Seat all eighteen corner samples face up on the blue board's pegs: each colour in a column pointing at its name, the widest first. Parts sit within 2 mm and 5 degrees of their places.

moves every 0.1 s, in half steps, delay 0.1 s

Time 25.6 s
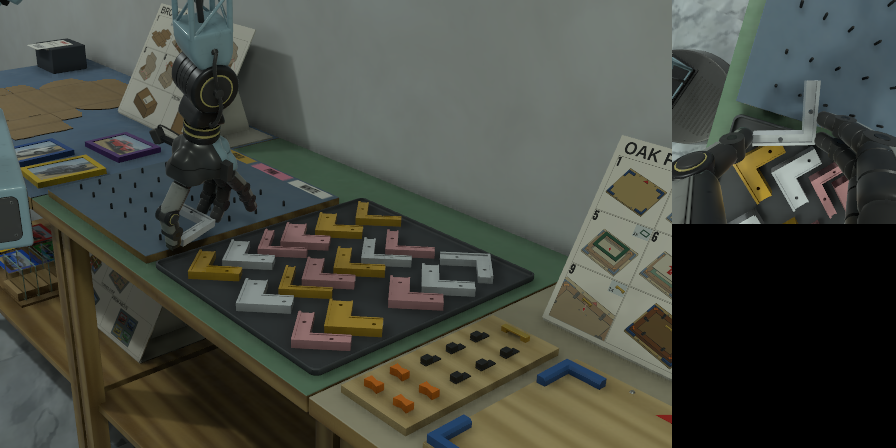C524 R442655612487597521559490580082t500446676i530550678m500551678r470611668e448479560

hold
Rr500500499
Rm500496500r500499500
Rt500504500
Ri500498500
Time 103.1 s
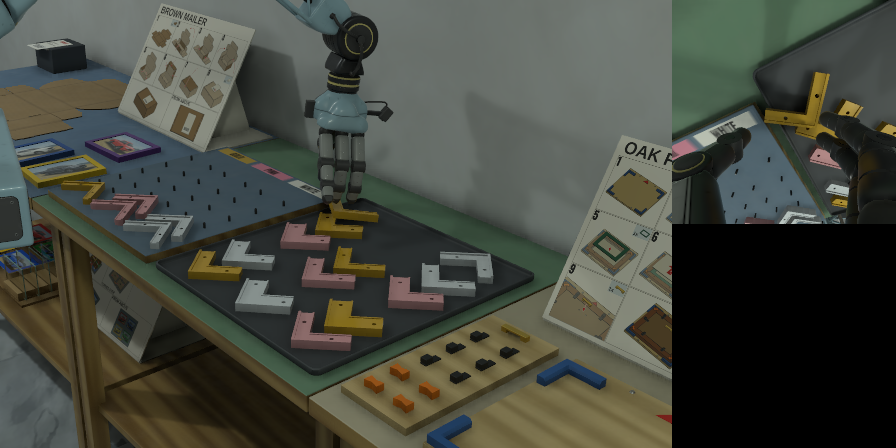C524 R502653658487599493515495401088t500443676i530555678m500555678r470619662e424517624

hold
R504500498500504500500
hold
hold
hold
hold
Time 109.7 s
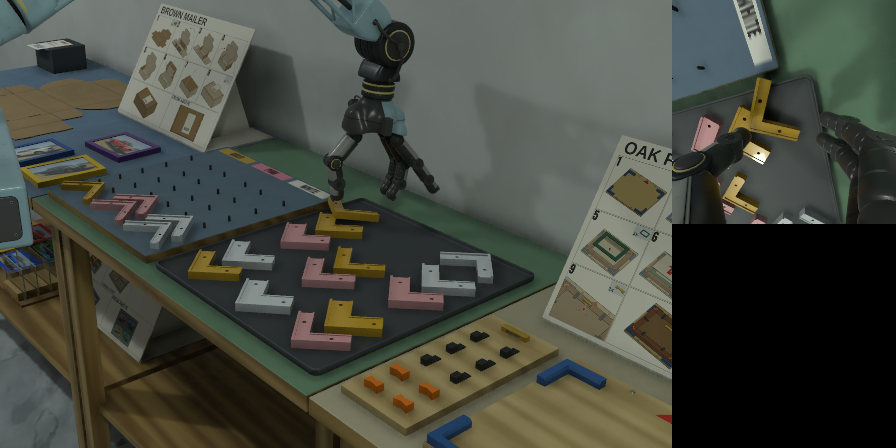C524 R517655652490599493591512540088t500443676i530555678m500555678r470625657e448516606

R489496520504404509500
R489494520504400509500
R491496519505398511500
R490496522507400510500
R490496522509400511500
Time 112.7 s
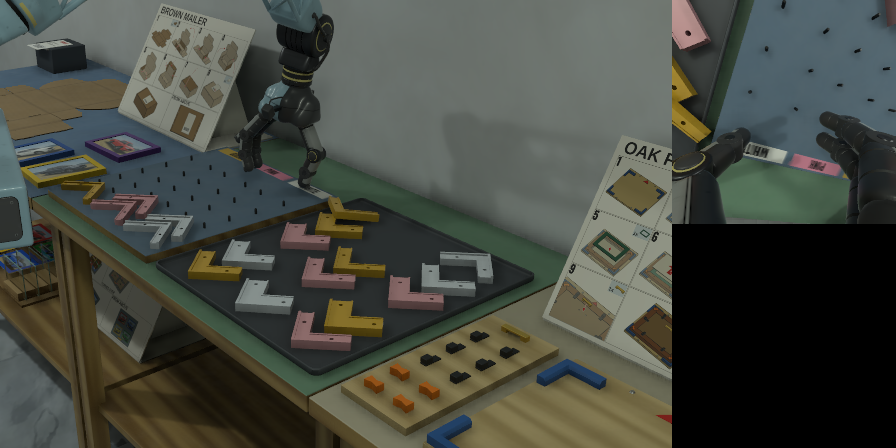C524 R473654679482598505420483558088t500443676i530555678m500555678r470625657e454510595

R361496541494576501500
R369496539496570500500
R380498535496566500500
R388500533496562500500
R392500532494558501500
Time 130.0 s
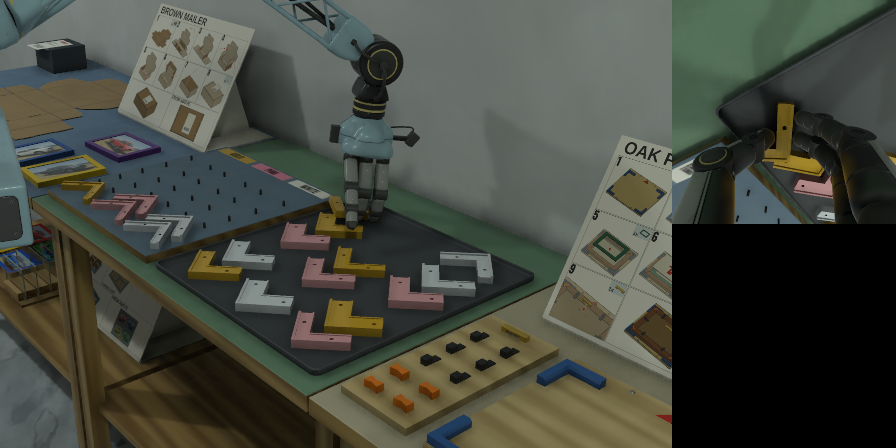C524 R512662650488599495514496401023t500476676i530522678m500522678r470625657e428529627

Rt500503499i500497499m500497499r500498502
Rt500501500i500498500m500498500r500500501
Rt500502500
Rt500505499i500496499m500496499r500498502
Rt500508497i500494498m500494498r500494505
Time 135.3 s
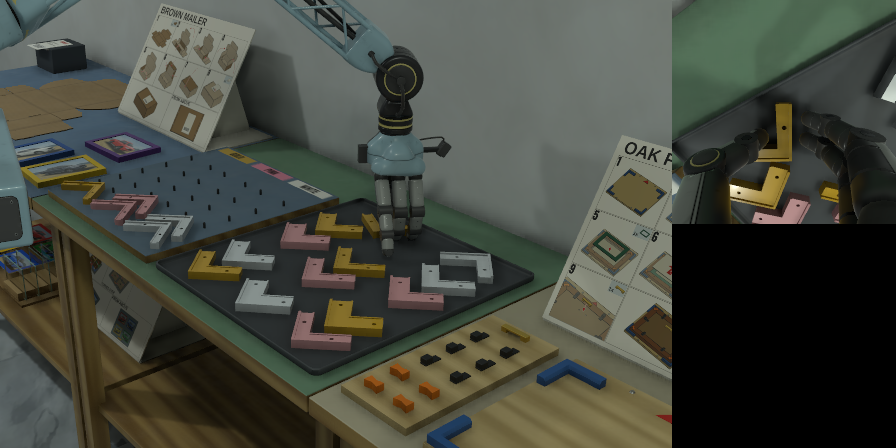C524 R528664633500600500514500401047t500464675i530534677m500534678r470611668e436526621

Rt500492501i500519499m500519499
Rt500494500i500517498m500518498
Rt500491500i500512499m500513499r500502498
Rt500489500i500501501m500501501
Rt500489500i500495502m500494502
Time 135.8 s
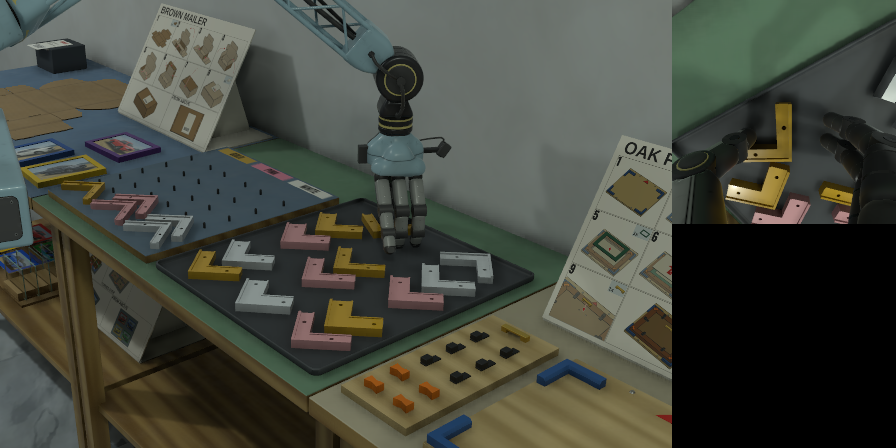C524 R528664632500600500514500401089t500449676i530561676m500561676r470624658e436526621

Rt500494500
Rt500499500i500495501m500495501
R500502500t500502500i500496501m500496501
hold
R500498500i500497501m500497501
R500494500m500497500
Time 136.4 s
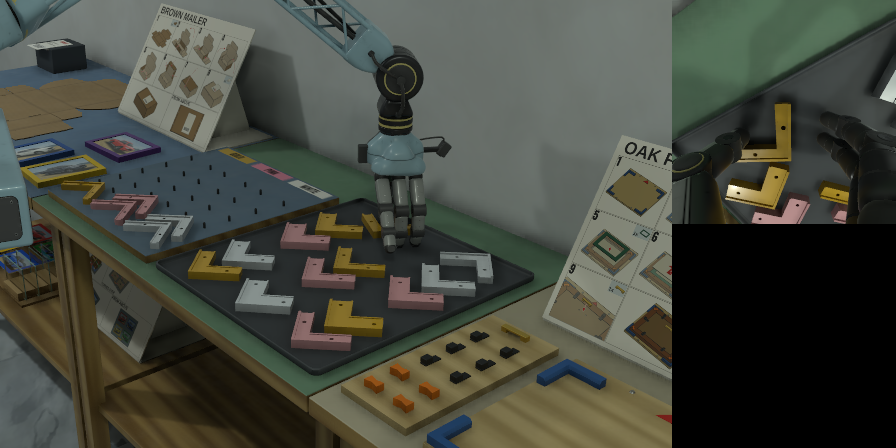C524 R529664632500600499514499401091t500442676i530555678m500556678r470625657e436526621

R500488500m500498500
R500484500i500501500m500501500
R500480500
R499480503i500502499
R497482503
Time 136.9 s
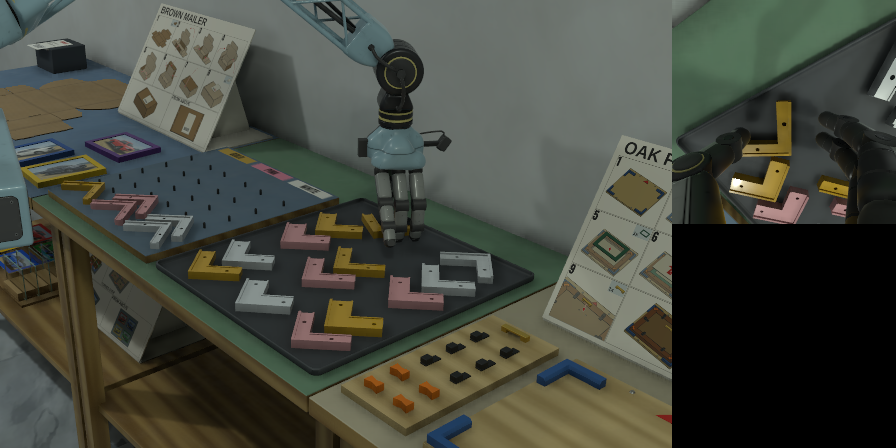C524 R528661632500600500514500401089t500442676i530554679m500554679r470625657e435524620

R492486506500498500500
R491488508
R490490511498498501500
R488492512497498499500e481502512
R484494513497498499500
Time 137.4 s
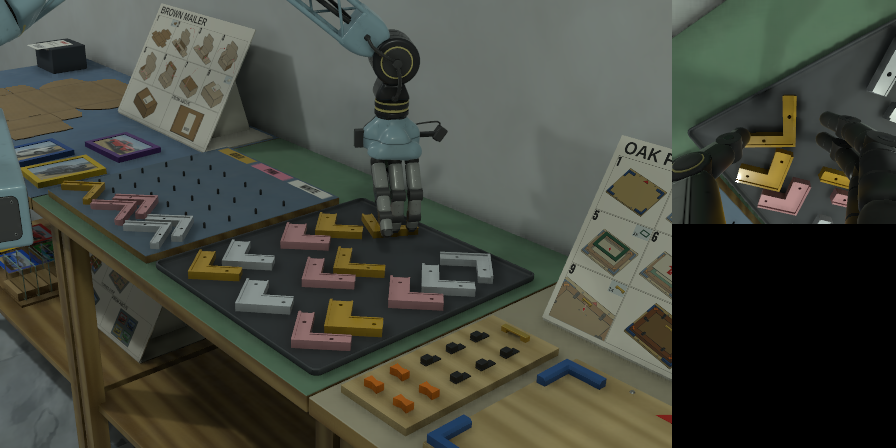C524 R526657634500600499515499401089t500442676i530555678m500554679r470625657e433522621

R482494514497498499500
R486496513498498501500
R488500512498496501500
R488500512
R489500509
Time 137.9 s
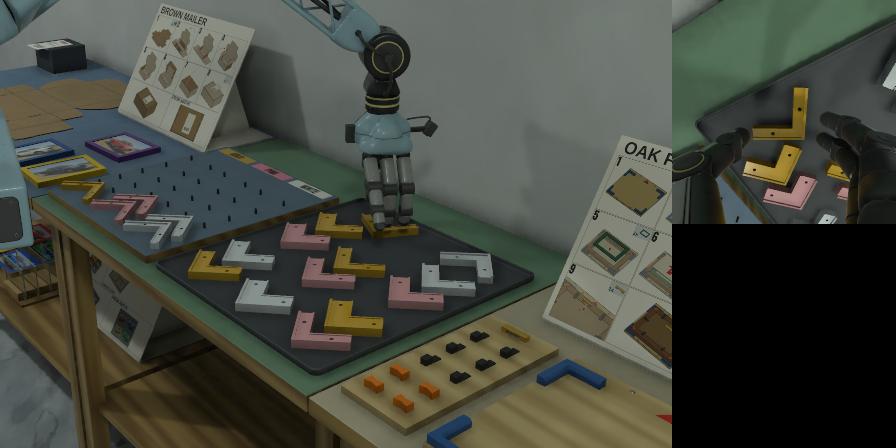C524 R523656638500600498518498402089t500442676i530555678m500554679r470625657e429521623

R492500506
R495500504500498500500
R497498503
hold
hold
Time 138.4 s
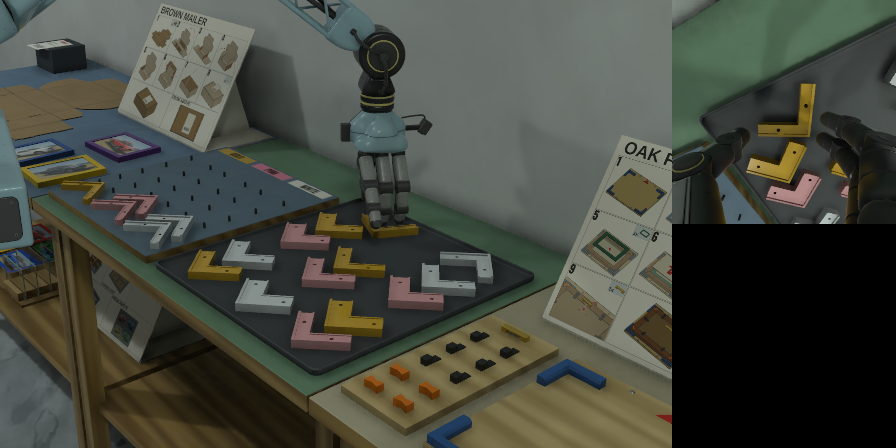C524 R521656640500600497519497402089t500442676i530555678m500554679r470625657e427521624

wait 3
R501514497500502500500
R502526495500504500500
R502532495
R501526497500502500500
R499522498
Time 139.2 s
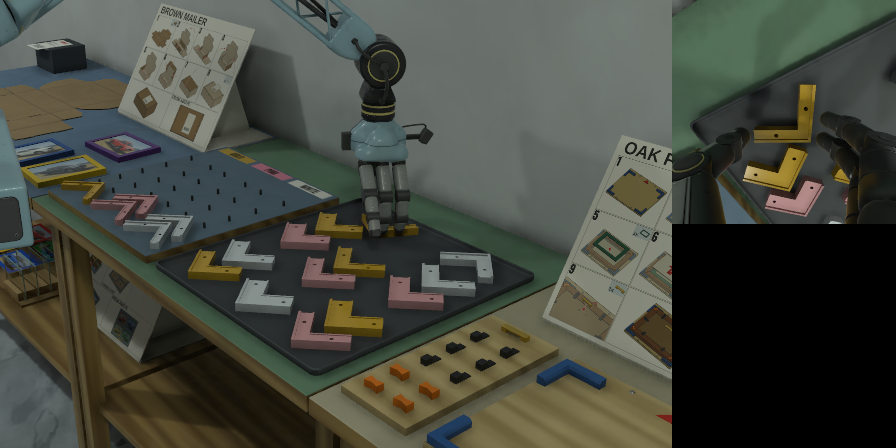C524 R521661639500600497517497401089t500442676i530555678m500554679r470625657e429524624

R498516501
R498512501
R500508500
R500506500
R500506500
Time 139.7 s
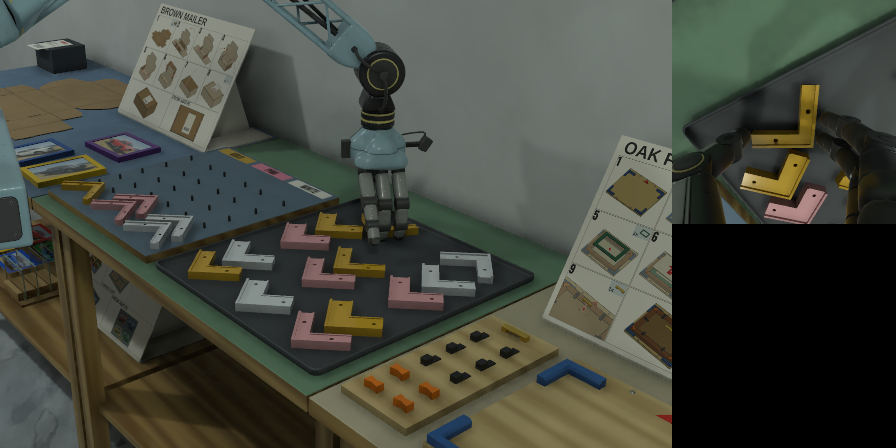C524 R521664639500600498517498401089t500442676i530555678m500555679r470625657e430526624

hold
Rm500500499
hold
Rt500504500i500496500m500497499
Rt500502500i500498500m500498500
Rt500507500i500495500m500496500r500496503
R499504498t500511500i500492500m500493500r500493506
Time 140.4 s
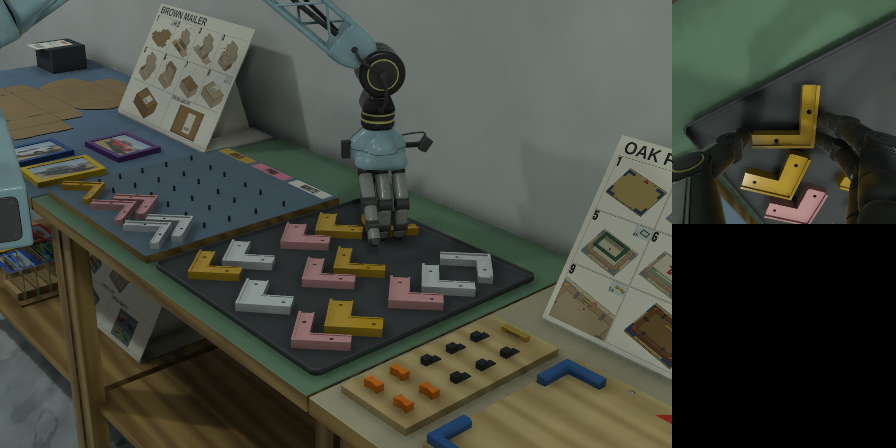C524 R521664639500600498517498401086t500443675i530554678m500553678r470624657e430525624

Rt500512500i500491500m500492500r500492506
Ri500494500r500492506
Rt500508500i500497500m500495500r500492506
Rt500506500i500498500m500496500r500492505
R501504497t500505500i500499500m500497500r500492505
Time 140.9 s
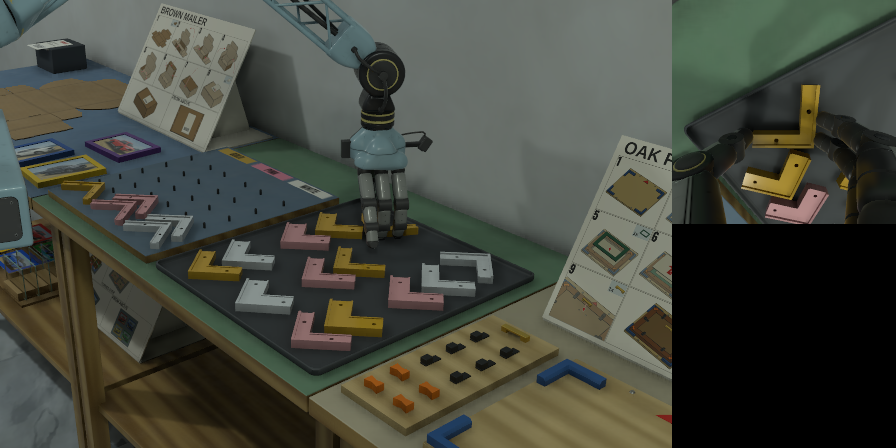C524 R521664639500600498517498401081t500446676i530549678m500550678r470612666e430525624

R501502497t500504500i500500501m500498500
R501494497r500501500
R499480498t500503500m500498500r500505497
R490466502497494499500i500499499r500506496
R475460509499486498500t500504500i500498499m500496500e469470505
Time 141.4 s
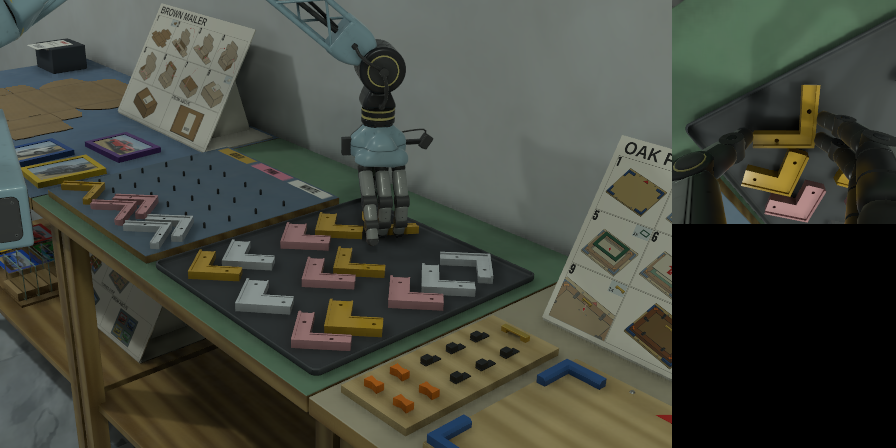C524 R521662639500600498517497401082t500446676i530551679m500551678r470610668e430525624

R449462518500468500500r500501500
R421466528500450500500r500499501
R390470537498430501500m500497500
R362478544498414501500
R348484551500404500500t500503500r500501499
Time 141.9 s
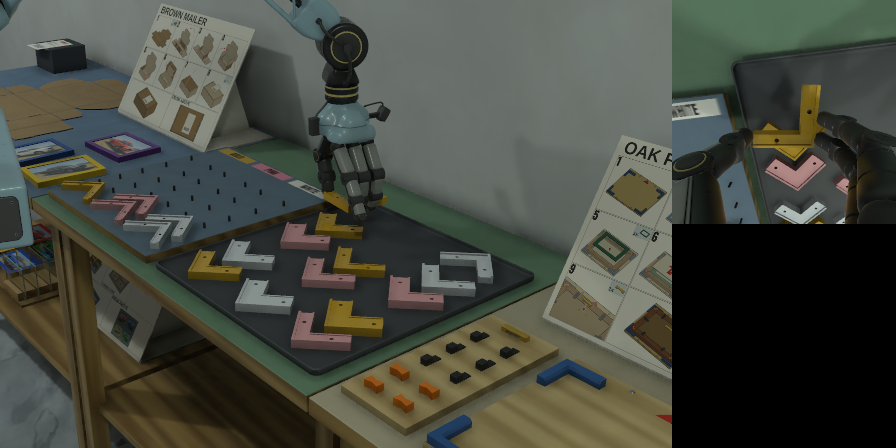C524 R503653645502600498555497417082t500446676i530550678m500551678r470612667e418511624

R340490554500400500500i500499500
R338494555500398500500r500502498e427442483
R335500556498398501500r500502499
R337502556498398501500
R337500556501396502500
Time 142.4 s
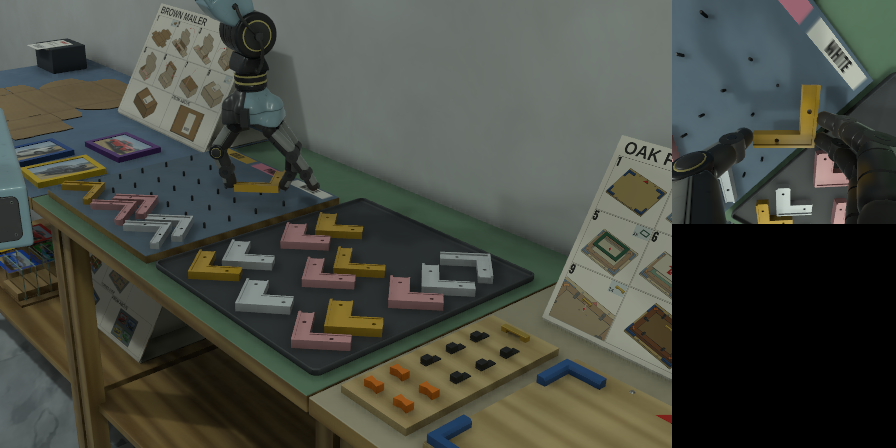C524 R462652659504600500600496491082t500446676i530550678m500551678r470614665e399495619

R338502555501396502500m500496500
R338502553501398502500
R338504553500400500500r500499500
R342504553500402500500
R356504549501408502500
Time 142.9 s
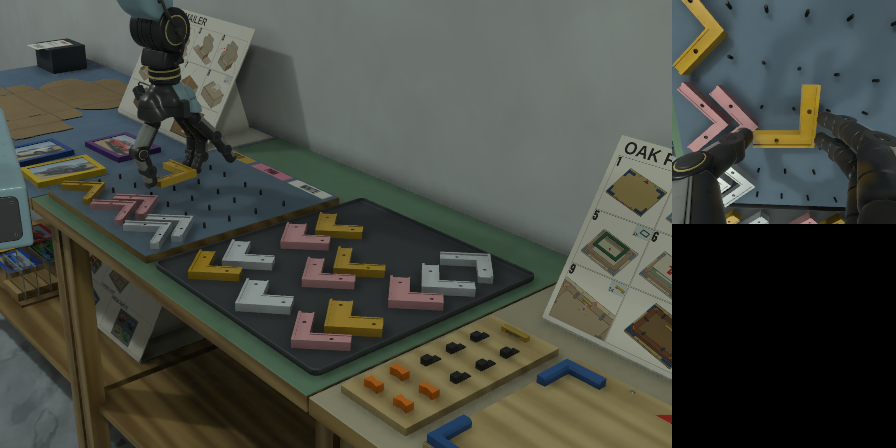C524 R421653673503600503568496573082t500446676i530550678m500551678r470613666e387488616

R373504544501420502500
R403502533501438502500e473504507
R431500521501458502500
R464500511501478502500
R486500504501492502500
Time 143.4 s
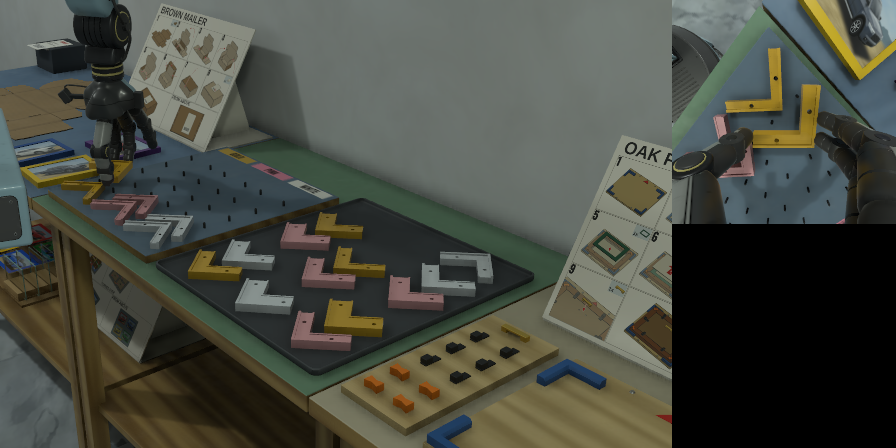C524 R395653682501600504517496598082t500446676i530550678m500551678r470613665e378488618

hold
hold
R502500499
hold
hold
R498506494497500499500
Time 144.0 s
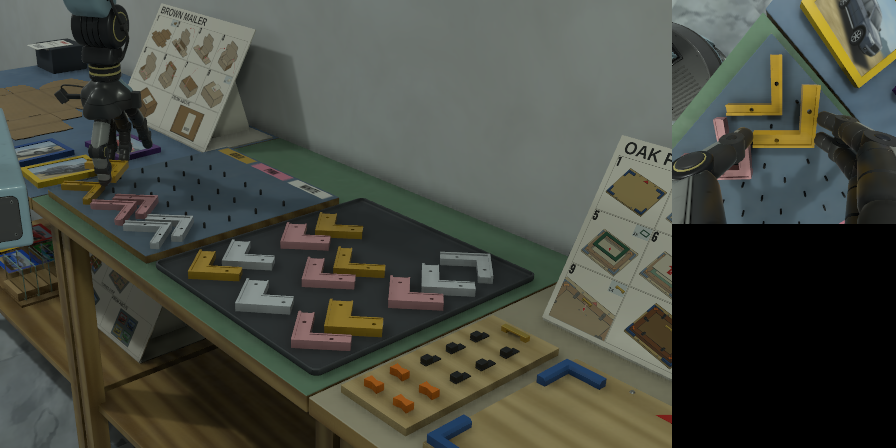C524 R394653683500600504515496599082t500446676i530550678m500551678r470613665e378488618

R495512489
R493518488497498499500
R495516489497498499500
R497514493
R498512496
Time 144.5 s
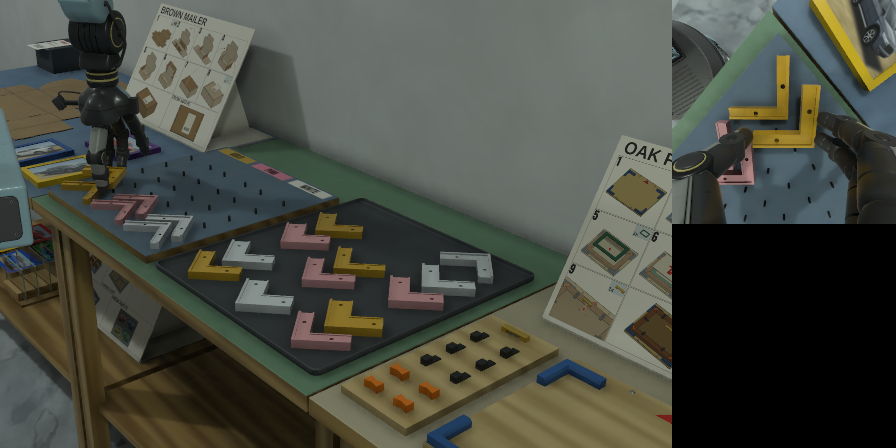C524 R393656680501600502515498599082t500446676i530550678m500551678r470613665e377490619

R499512498
R500512500
R500512500
R502512499
R502508499
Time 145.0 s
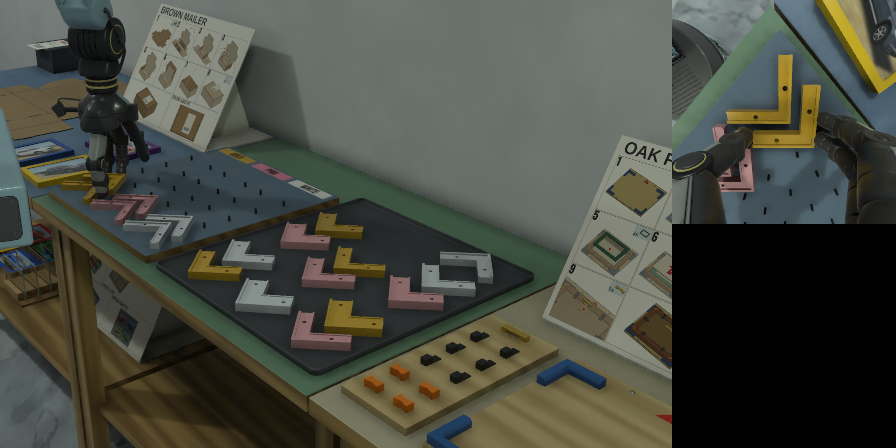C524 R393660680501600501515498599082t500446676i530550678m500551678r470613665e377492621

R500504500
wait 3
R500500500t500502500m500498500
R500502500t500501500i500499500m500499500
Rt500499500i500501500m500501500
Rt500499500m500501500
R501498497t500498500i500502500m500501500
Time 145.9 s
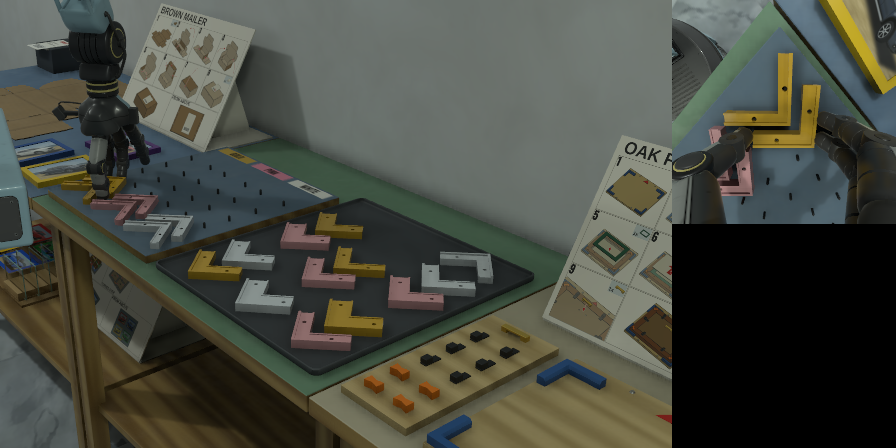C524 R393661680501600501515499599083t500446676i530551678m500552678r470613665e377493622

R501494497i500502500m500502500
R500484500t500496500i500503500m500503500
R502472499t500498500i500503500r500501499
R514464492m500501500r500506496
R533464481r500508494
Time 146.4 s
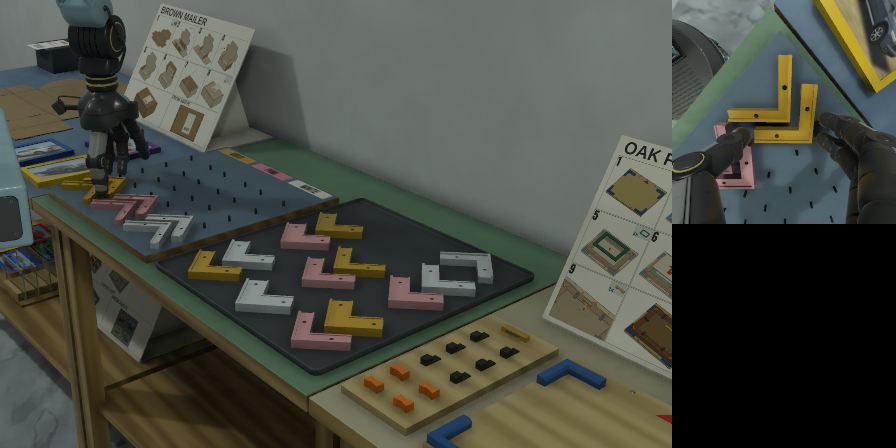C524 R393657680501600502515498599089t500443676i530554678m500555678r470614665e377491620

R566470467r500508494
R594478455r500506496
R622486440
R640494431r500501499
R648500425
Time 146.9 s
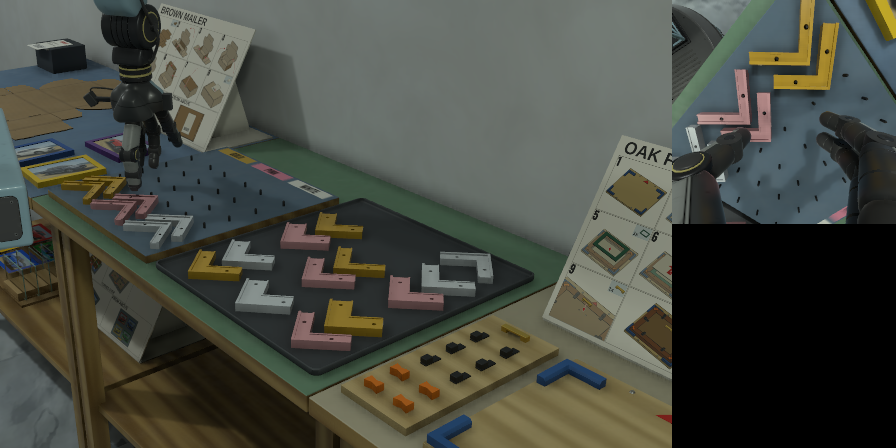C524 R414651669501600502515498599089t500443676i530555678m500555678r470624658e389484613

R650500424r500502498
R650500424
R651500421r500504496
R652500423502502499500e592506451
R656500422e591510449
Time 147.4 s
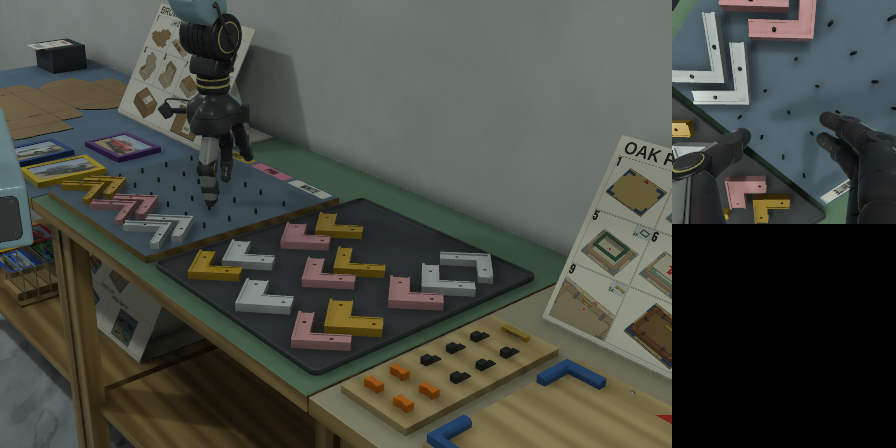C524 R452652650501600502514498599089t500443676i530555678m500555678r470622659e415483602

R658500421r500504496
R658500421500500500500r500503497
R658500421
R657502419
R658504421
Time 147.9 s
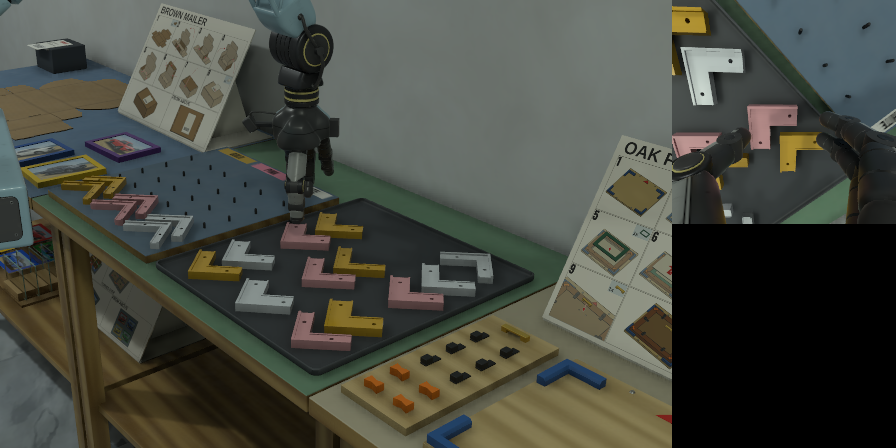C524 R492652630500600502515498599089t500443676i530555678m500555678r470621660e439487588

R658508421
R658510421502500499500
R657512419r500505496e578554449
R653512421r500503497e573558451
R649510427r500503497
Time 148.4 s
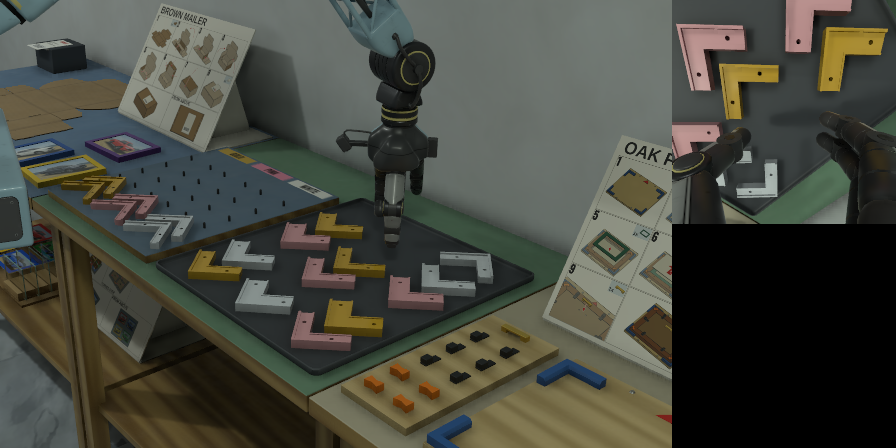C524 R532654610499600503515497599089t500443676i530555678m500555678r470623658e460498573

R634510431r500501499
R618510440
R584508457
R556504474
R529502487
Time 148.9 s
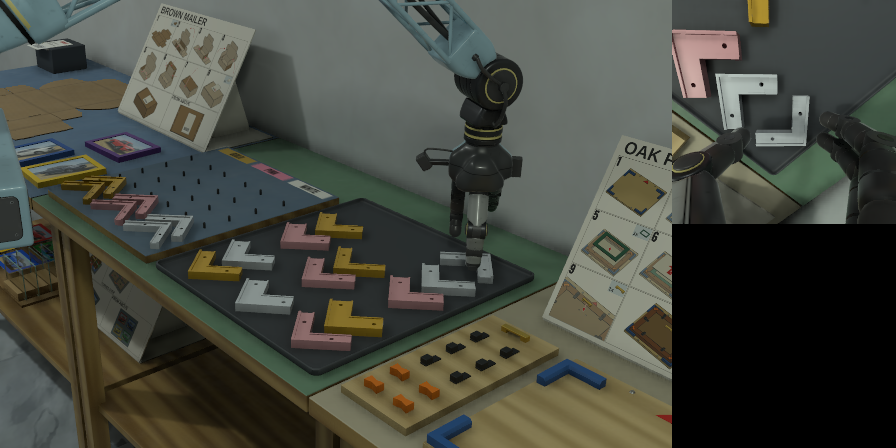C524 R561656595499600503515497599089t500443676i530555678m500555678r470625657e476514562

hold
R500500500
hold
hold
hold
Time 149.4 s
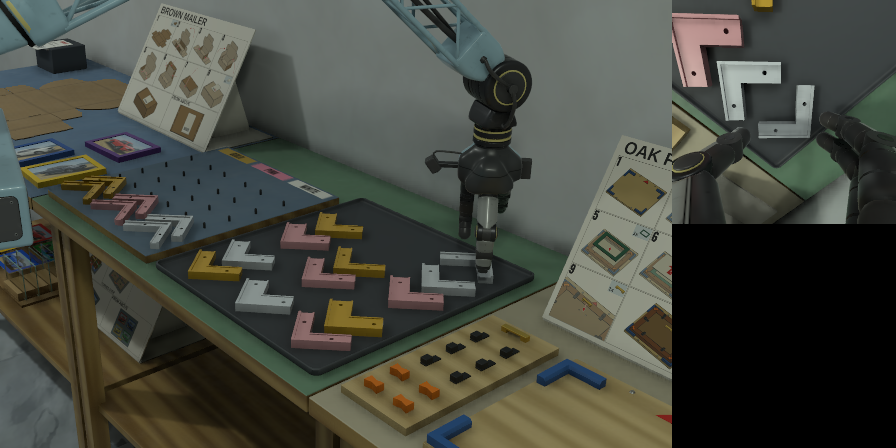C524 R563656594500600503515497599089t500443676i530555678m500555678r470625657e477516561

R496512502500496500500
R494526502500492500500
R494532502500492500500
R499528503
R498520501
R500518500
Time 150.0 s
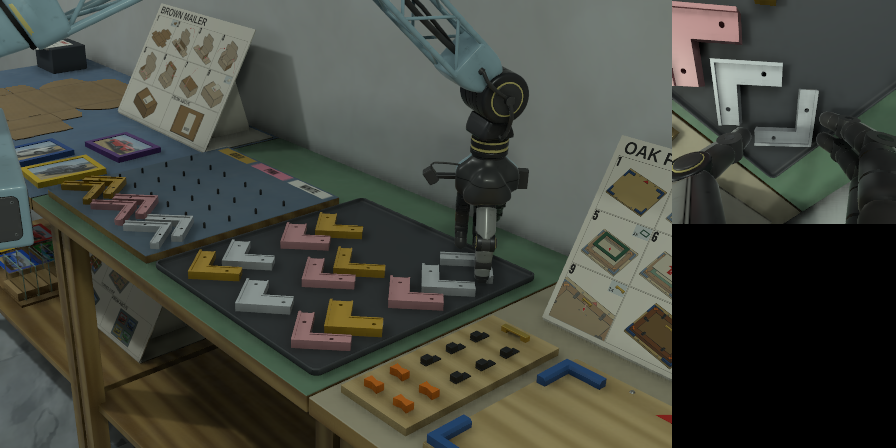C524 R562662594500600503510497599089t500443676i530555678m500555678r470625657e478519562

R500512500
R499508498
hold
hold
hold
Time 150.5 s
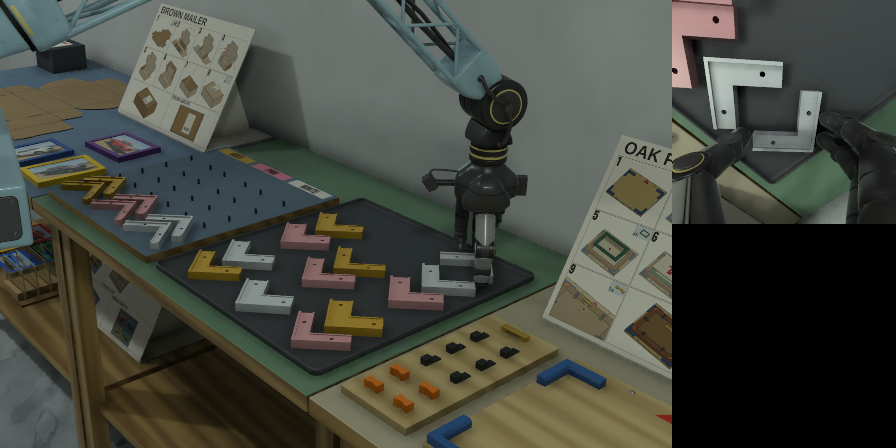C524 R562664594500600502510498599088t500443676i530555678m500555678r470625657e479521562

Rt500504500i500496500m500496500
Rt500503500i500498500m500498500
Rt500506500i500496500m500496500r500496504
Rt500510500i500493500m500493500r500493506
Rt500512500i500492500m500492500r500493506
Rt500512500i500493500m500493500r500492506
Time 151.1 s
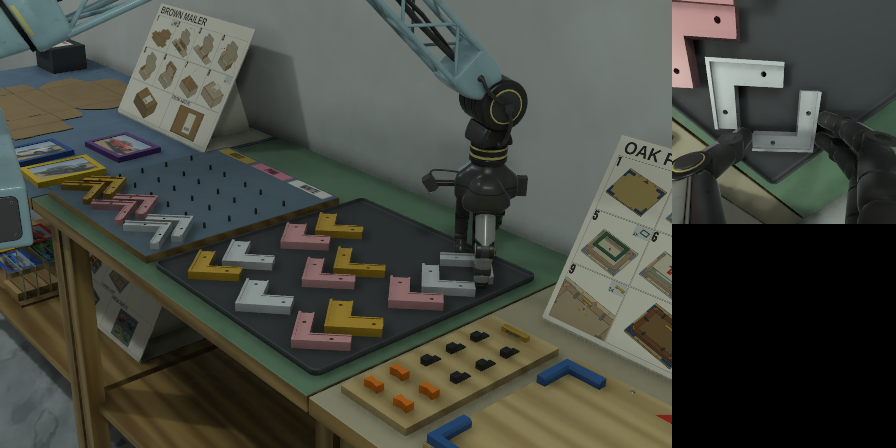C524 R562664594500600502511498599082t500446675i530551678m500551678r470621660e479521562

Rt500510500i500495500m500494500r500492506
Rt500507500i500496500m500496500r500492506
Rt500505500i500497500m500497500r500492505
Rt500504500i500498500m500498500r500496502
Ri500499500r500500499
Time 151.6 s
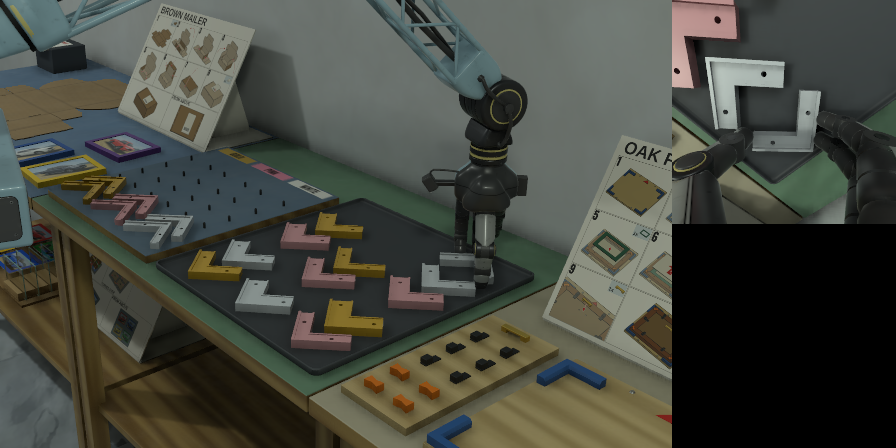C524 R562664594500600502511498599081t500446676i530550678m500551678r470609669e479521562

R499502503t500504500
R499494503i500498500r500503498
R499480503t500505500
R493466503i500497500r500501500
R479460507r500499501
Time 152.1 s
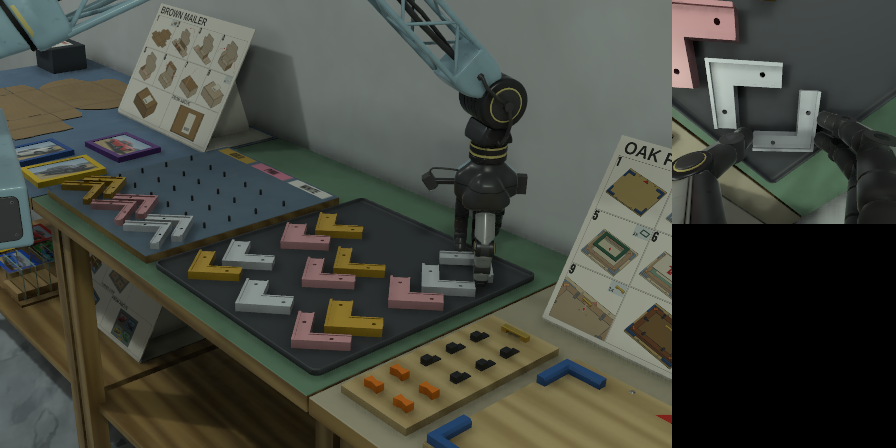C524 R562663595500600502510498599081t500446676i530551678m500551678r470610668e478520562

R453462518
R426464530
R396470541
R373478549
R358486555e431430541
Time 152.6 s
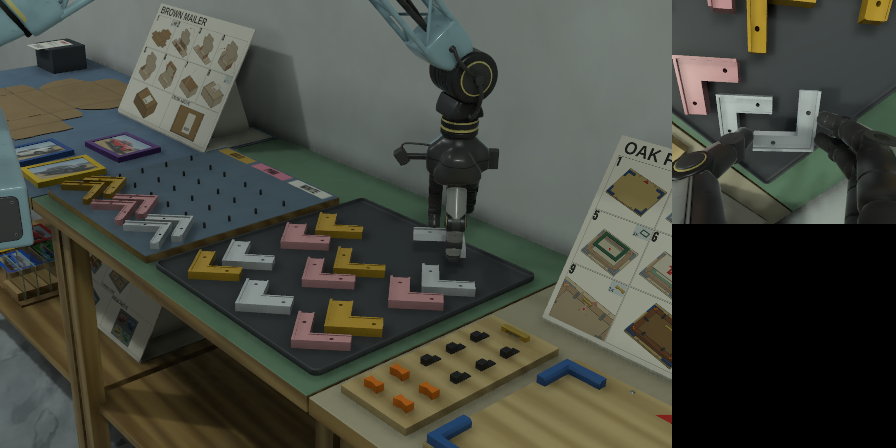C524 R548654600501600503510497599081t500447676i530551678m500551678r470609669e470506564

R351490558e427438547
R349496559t500504500r500501499e427444547
R347500560e428452546
R349500559e428458546
R347502560e427464549
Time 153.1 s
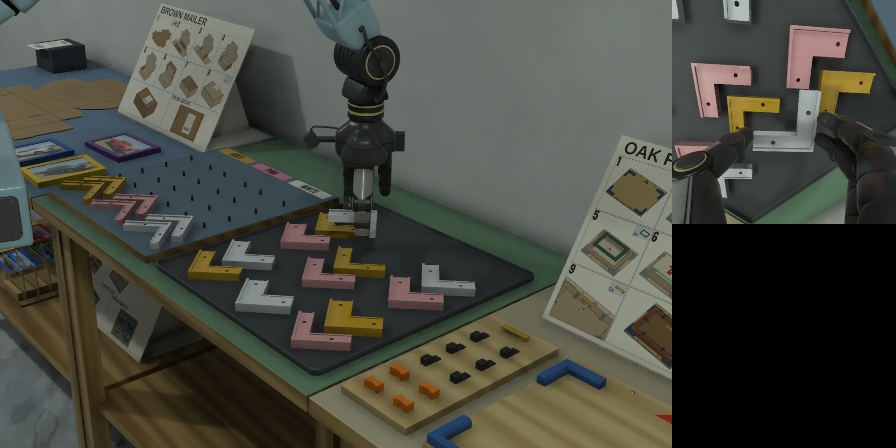C524 R511652615501600503511497599081t500447676i530551678m500551678r470610668e452490575

R347502560e424470550
R349504559e422474551
R351504558
R354504557r500499501
R364504553
